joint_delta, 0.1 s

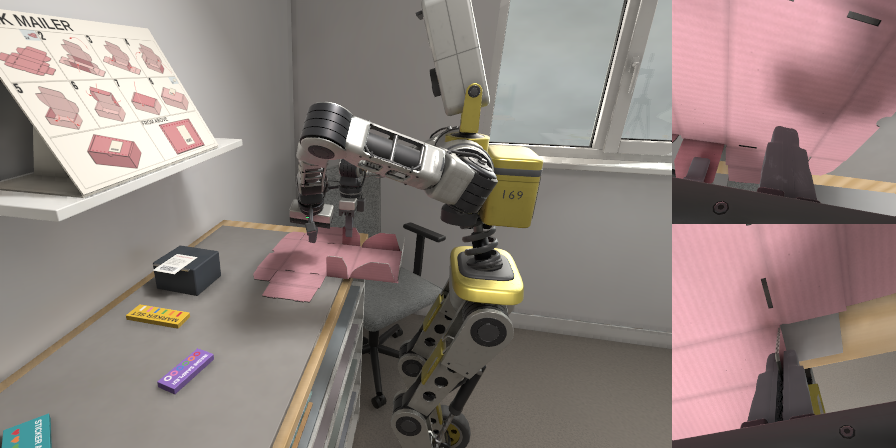R joints 62 36 -72 122 -109 102 80, 343 -108 58, 0 0 -100, 0 -100 0, 2. L joints 115 22 -131 107 -68 30 158, 427 13 82, 9 -41 -91, 100 4 9, 0. Torso joints 431. Base. Camera 136 1031 543, 20 -91 -37, -98 -22 1

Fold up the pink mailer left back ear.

R499498501502501498503540 L498501475511474472518501 B500500500
